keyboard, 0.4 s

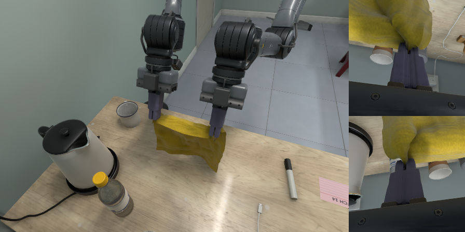R -80 376 350, -18 88 -43, 92 0 -38, 2. L 75 375 285, -18 89 -43, 93 0 -38, 2. Base. Camera 1418, -5 74 67, 100 7 0

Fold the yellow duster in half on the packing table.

R> d1 r17 w4 e1 z3 L> d1 r18 w2 e1 z3
